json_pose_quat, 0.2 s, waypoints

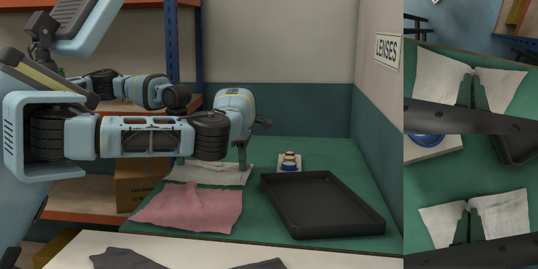R 642 -233 832, 4 -3 -100, -77 -64 -1, 3. L 519 -76 833, 2 -2 -100, 77 64 0, 3. Base. Camera -191 -1139 1245, 58 78 -25, 80 -60 -2
{"right": {"position": [0.642, -0.233, 0.832], "rotation": [0.007, 0.905, -0.424, 0.024], "gripper": 0.003}, "left": {"position": [0.519, -0.076, 0.833], "rotation": [0.012, 0.426, 0.905, -0.004], "gripper": 0.003}, "base": [0.000, 0.000, 0.000]}

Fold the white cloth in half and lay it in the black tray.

{"right": {"position": [0.642, -0.232, 0.880], "rotation": [-0.001, 0.903, -0.428, 0.030], "gripper": 0.005}, "left": {"position": [0.519, -0.076, 0.881], "rotation": [0.016, 0.430, 0.903, 0.009], "gripper": 0.005}}
